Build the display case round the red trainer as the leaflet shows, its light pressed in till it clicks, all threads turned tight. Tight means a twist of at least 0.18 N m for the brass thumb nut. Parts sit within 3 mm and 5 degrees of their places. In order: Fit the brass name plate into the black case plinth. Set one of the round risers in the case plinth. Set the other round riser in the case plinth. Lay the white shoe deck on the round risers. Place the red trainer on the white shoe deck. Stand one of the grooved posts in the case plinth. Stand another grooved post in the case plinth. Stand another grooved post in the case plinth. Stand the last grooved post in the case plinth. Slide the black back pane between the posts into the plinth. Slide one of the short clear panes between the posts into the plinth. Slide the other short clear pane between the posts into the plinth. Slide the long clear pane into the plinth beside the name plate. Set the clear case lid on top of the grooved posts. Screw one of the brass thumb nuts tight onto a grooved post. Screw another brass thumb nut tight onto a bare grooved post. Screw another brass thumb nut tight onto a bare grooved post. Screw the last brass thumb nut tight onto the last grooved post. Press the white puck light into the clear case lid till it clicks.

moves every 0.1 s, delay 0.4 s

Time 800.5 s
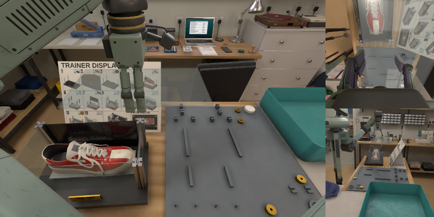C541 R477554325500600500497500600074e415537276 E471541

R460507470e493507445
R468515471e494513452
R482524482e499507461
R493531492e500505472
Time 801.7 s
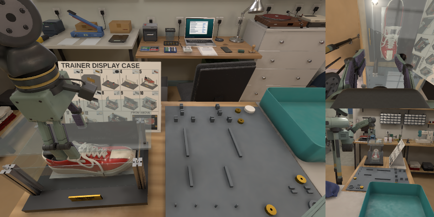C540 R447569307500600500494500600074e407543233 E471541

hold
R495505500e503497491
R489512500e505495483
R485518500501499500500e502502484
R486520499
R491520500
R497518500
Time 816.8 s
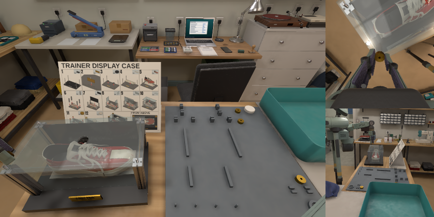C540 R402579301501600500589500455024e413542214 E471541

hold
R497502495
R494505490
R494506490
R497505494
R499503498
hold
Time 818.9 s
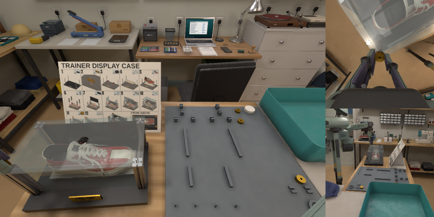C540 R400583298501600500589500455024e413544211 E471541

R500502500501556501500e500501499
R500502500501556501500e500502499
R501502499501557501500e499504499
R501502499501556500500e501500498
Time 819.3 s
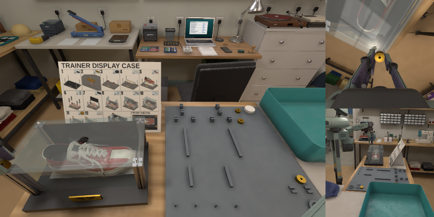C540 R400583298501600500547500412024e411548212 E471541

R501502499500556500500e499503499
R500502498500556500500e501500498
R500502498500557500500e500502498
R500502498500555500500e501499498
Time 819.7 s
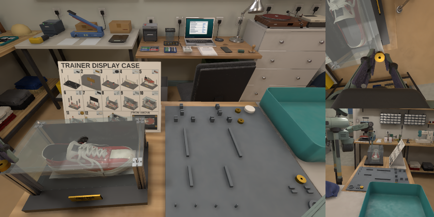C540 R400583298500600500459500409024e411548212 E471541

R500502498500555500500e500501499
R500502498500556501500e500502498
R500502498500556501500e501499498
R499502497500556501500e501500498
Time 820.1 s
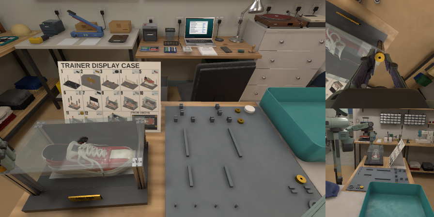C541 R400583298500600501410500457024e411548212 E471541

R499502497500556501500e501500498
R499502498500555501500e499503499
R498502498500555501500e500501499
R498502498500555501500e500502499
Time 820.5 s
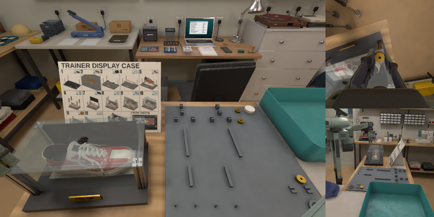C540 R400584298501600501407500537024e411548212 E471541

R498501498501555502500e502498497
R498501498501555501500e500502498
R498501498501556501500e501500498
R498501499501556501500e501500498
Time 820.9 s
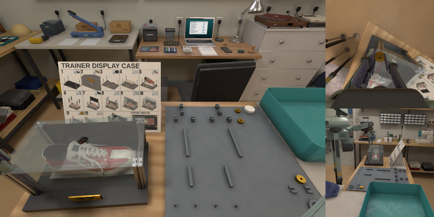C540 R400583298501600500473500596024e411548212 E471541

R498501499501555501500e501499498
R498501499501553501500
R498501499501533501500e497508500
R498501500501513500500
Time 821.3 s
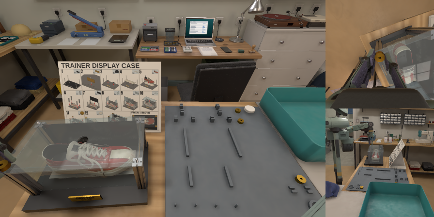C540 R400583298501600500541500591024e411548212 E471541

hold
hold
R498501500500499500511
R499501501500494500500
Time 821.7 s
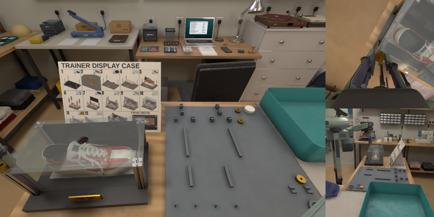C540 R400584298501600500585499552024e410550212 E471541

R500501501500476500500
R501500501500457500500
R500500500500448500500e513476495
R500500500500447500500e512479496
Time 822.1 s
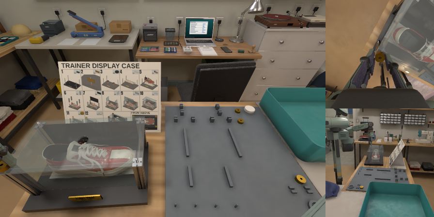C540 R400584298501600500583500555032e411549212 E471541

R500500500500445500500e505491498
R500499500500446499500e499501499
R500500500500446499500e500500499
R500500500500446500500e499502500
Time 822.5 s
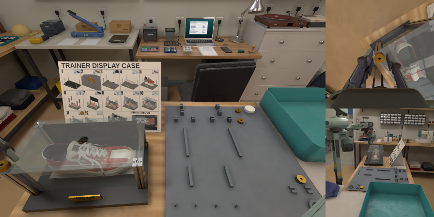C540 R400584298500600500529500596035e415541211 E471541

R500500500499446500500e500501500
R500500500500445499500e499502500
R500500500500445499500e499503500
R500500500500445500500e500500500
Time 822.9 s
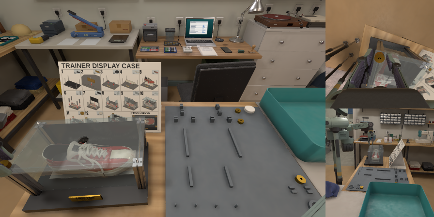C540 R400584298500600500452500588035e415541210 E471541

R500500500499445500500e501498500
R500500500499446499500e502496500
R500500500500446499500e499502500
R500500500500444500500e500501499
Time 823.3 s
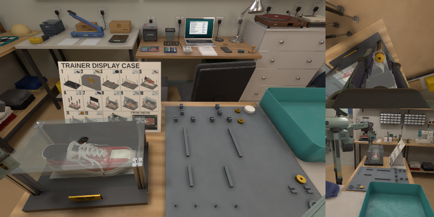C540 R400584298500600501403500526035e415542211 E471541

R500500500500446500500e499502500
R500500500499446499500e499502500
R500500500500445499500e500499500
R500500500500446500500e501498500
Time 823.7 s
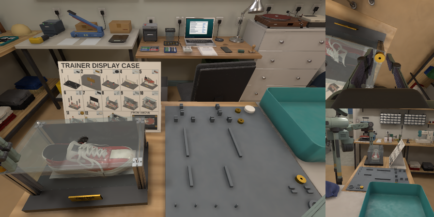C540 R400584298500600500410501457035e415541211 E471541

R500500500499446500500e502496500
R500500500499445499500e499502501
R500500500500445499500e499502500
R500500500500446500500e499502499
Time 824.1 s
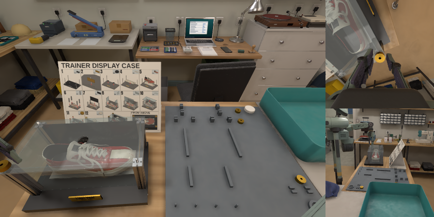C540 R400584298500600501467501406035e415542210 E471541

R500500500499445500500e499502500
R500500500499449499480e500500500
R500500500500466499500
R500500500500490500500
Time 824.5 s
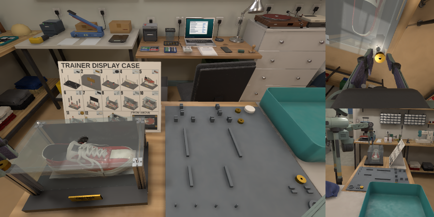C540 R400584298500600501553500415035e415542210 E471541

R500500500500519501500
R499500500501543501500e489521503
R499500500501553500500
R499500500501556500500e494512502
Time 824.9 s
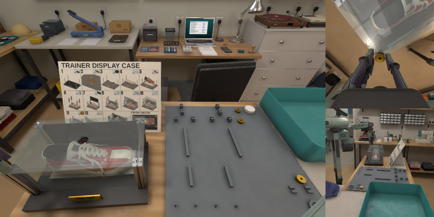C540 R400584298501600500587500451027e415541211 E471541

R499500501501556501500e499503501
R499500501501557501500e501498500
R499500501501556501500e499502500
R499500501501556501500e500501499
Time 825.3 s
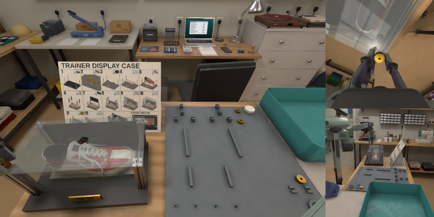C540 R400584298501600500545500411024e412547211 E471541

R500500501501556501500e499504499
R500500501501556500500e500501499
R500500501501555500500e502497497
R500500501501556500500e501499498
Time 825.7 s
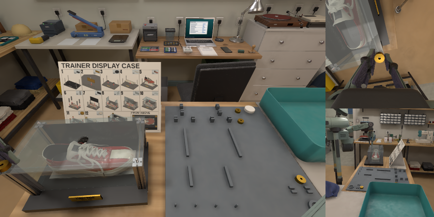C540 R400584298500600499456500410024e411548212 E471541

R500500500501555500500e500502499
R500500500501556500500e499503500
R500500500501555500500e501499498
R500500500501555500500e499502500
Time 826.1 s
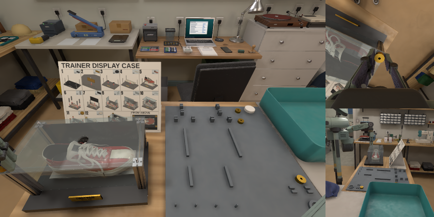C540 R400584298500600500408500460024e411548212 E471541

R500500500501555500500e500500500
R500500500501555501500e500500500
R500500500501555501500e501499499
R500500500501556501500e500501500
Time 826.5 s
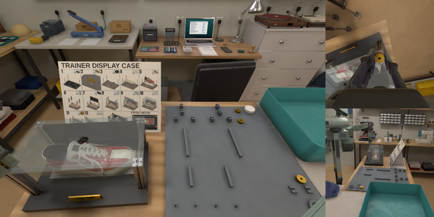C540 R400584298500600500413500549024e411548212 E471541

R500500500501556501500e501499499
R500500500501555501500e502497498
R500500499501555501500e500501499
R500500499501556500500e500502499
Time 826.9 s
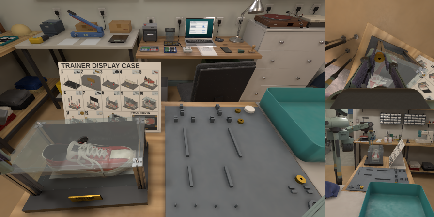C540 R400584298501600500466500594024e411548212 E471541

R500500499501556500500e499504500
R500500499501552500500
R499500499501533500500
R499500499500513500500
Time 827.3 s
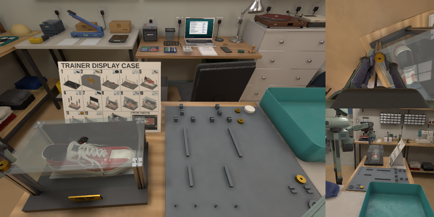C541 R400584298500600500553500585024e411548212 E471541

hold
hold
R500500500500500500500
hold
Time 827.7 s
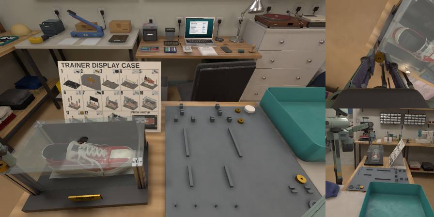C540 R400584298500600500587500549024e410551212 E471541

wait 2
R499500499500498500511
R499500499500493500500
R499500499500476500500
R500500500500457500500
R501500501500447499500e511477495
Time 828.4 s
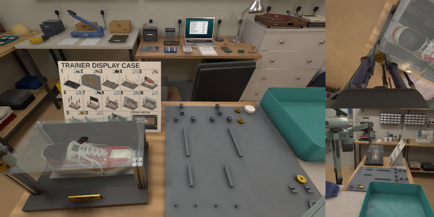C540 R400584298500600500587500549024e410551213 E471541

R500500500500446499500
R500500500500446499500e508485498
R500500500500446500500e504493499
R500500500500446500500e500501500
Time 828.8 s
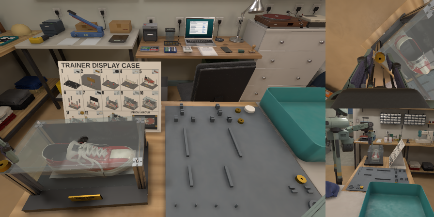C540 R400584298500600500550500587035e413545211 E471541

R500500500499445499500e500501500
R500500500500445499500e499502501
R500500500500446500500e498503501
R500500500500445500500e500500500
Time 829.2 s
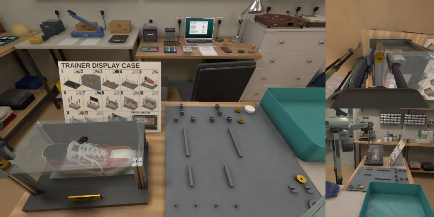C540 R400584298500600500473499596035e415541210 E471541

R500500500500446499500e499502501
R500500500499446499500e501497500
R500500500499445499500e500499500
R500500500500446500500e501498500
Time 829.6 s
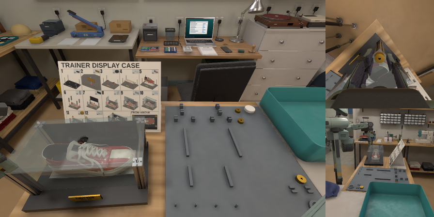C540 R400584298500600501412500547035e415541210 E471541

R500500500500446500500e499502501
R500500500500445500500e499503500
R500500500500446499500e500500500
R500500500500445499500e499502500
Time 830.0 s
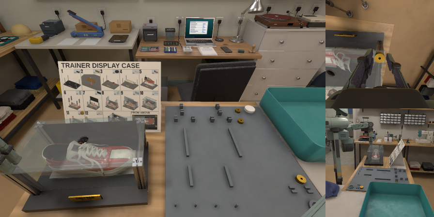C540 R400584298501600500402501480035e415541211 E471541

R500500500499445499500e502496499
R500500500499446500500e500499501
R500499500499445500500e500499501
R500500500500446499500e500501499
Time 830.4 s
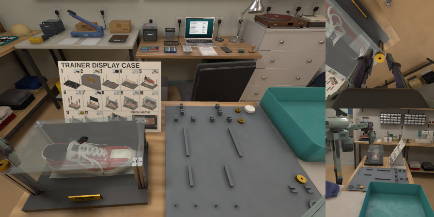C540 R400584298500600501455501411035e415542210 E471541

R500500500500446499500e499502500
R500500500500445500500e500500500
R500500500499450500480e498504501
R500500500500465500500e497506501
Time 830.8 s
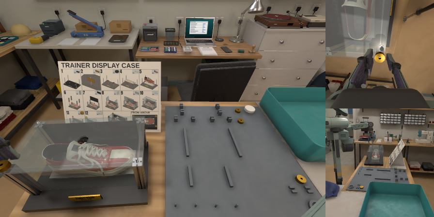C540 R400584298500600500532500405035e415541210 E471541

R500500500500489499500
R500500500500519500500
R499500500500542501500
R499500500500553501500e493513503
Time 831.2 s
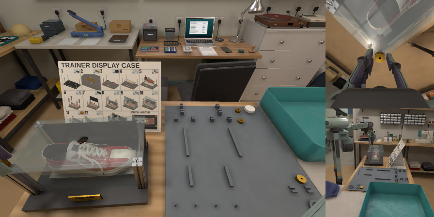C540 R400583298500600500584500446031e414543211 E471541

R499500500501556500500e496508502
R499500500501557500500e499502500
R499500501501556501500e499502500
R499500501501554501500e502497499
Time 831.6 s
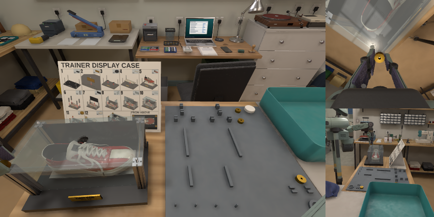C540 R400584298500600500560500420024e412546211 E471541

R500500501501554501500e500502499
R500500500501555501500e501500498
R500500500501555500500e500501498
R500500500501555500500e501499498
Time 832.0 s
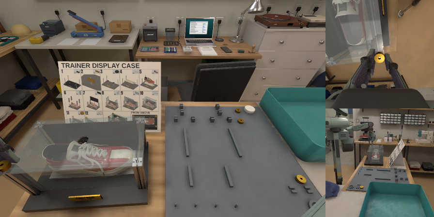C540 R400584298501600500472500404024e411548212 E471541

R500500500501556500500e500501499
R500500500501556500500e500501499
R500500500501555500500e501499499
R500500500501555500500e500500500
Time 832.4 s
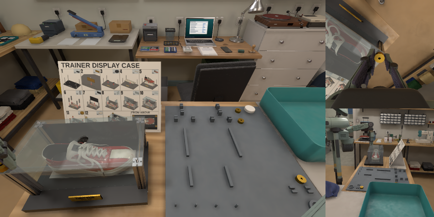C540 R400584298500600500412500453024e411548212 E471541

R500500500500554500500e500500500
R500500500500555500500e498504501
R500500500501555501500e500501500
R500500500501554501500e500501499
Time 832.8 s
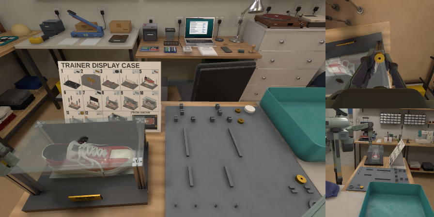C540 R400584298500600500403500523024e412548212 E471541

R500500500501555501500e502497498
R500500499501555501500e499503500
R500500499501556501500e501499499
R500500499501555501500e501499499
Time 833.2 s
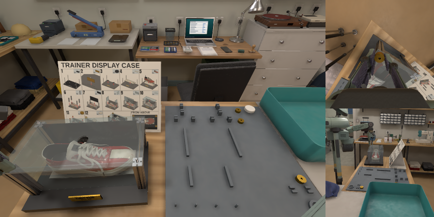C540 R400584298501600500449500586024e411548212 E471541

R500500499501555501500e501499499
R499500500501554500500e497507501
R499500500501552500500
R499500500501534500500
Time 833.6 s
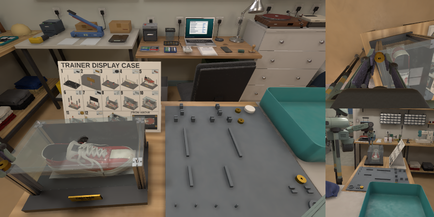C540 R400584298500600500537500593024e411548212 E471541

hold
hold
hold
R499500500500498500511
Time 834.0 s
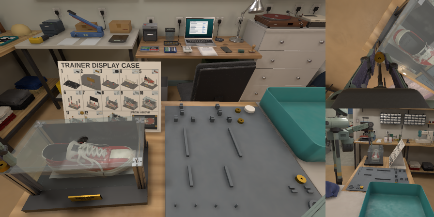C540 R400584298501600500587500550024e409552213 E471541

R499500500500494500500
R499501500500476500500
R500500500500457500500
R501499500500447500500e511478494
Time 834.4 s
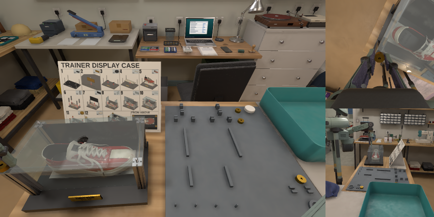C540 R400584298501600500588500548024e409552213 E471541

R501500500500446500500
R500500500500446500500
R500500500500445499500e506490498
R500500500500444499500e500500499
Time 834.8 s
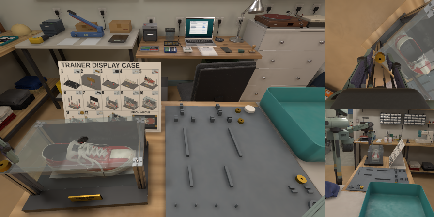C540 R400584298500600500559500581035e411549212 E471541

R500500500500446500500e500501499
R500500500500446500500e499502500
R500500500500445500500e500501500
R500500500500446499500e499502500
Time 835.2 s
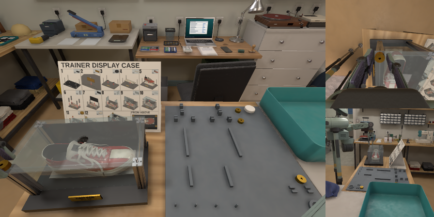C540 R400584298501600500473500596035e415541211 E471541

R500500500500445499500e501497500
R500500500500445499500e501498500
R500500500499446500500e499501501
R500500500499445500500e500500501
